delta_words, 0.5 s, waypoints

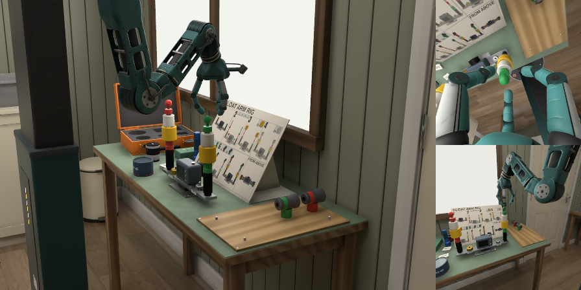R -13 328 1582, 2 100 -4, -45 -3 -89, 54, tips 0 -35 153, 31 18 152, -30 18 152. Base. Camera 635, 0 27 96, 100 0 0

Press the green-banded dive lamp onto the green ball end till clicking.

R right 151 down 81 near 61 tipnear 2 ccw 22 tipright 2 open 1t500500500i500500500m500499500 B500500500
